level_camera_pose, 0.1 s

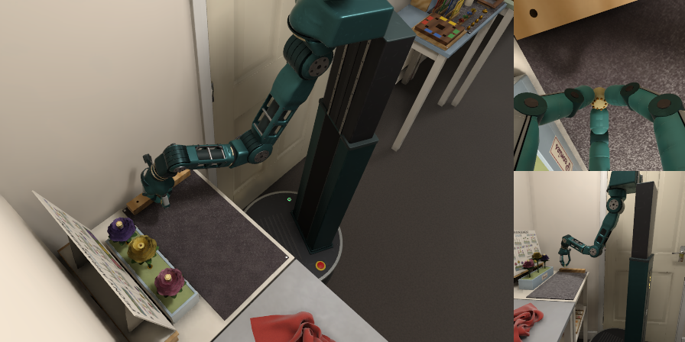R -257 1152 695, -1 100 0, 100 1 -2, 12, tips 0 -14 152, 13 7 152, -12 7 151. Base. Camera 1249, 4 81 58, 100 -5 0
R436788424499600500600501498012t500500500i500500500m500500500 B500500500

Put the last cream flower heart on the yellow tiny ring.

R435778414500600500600500497000t500507496i490494494m510494495
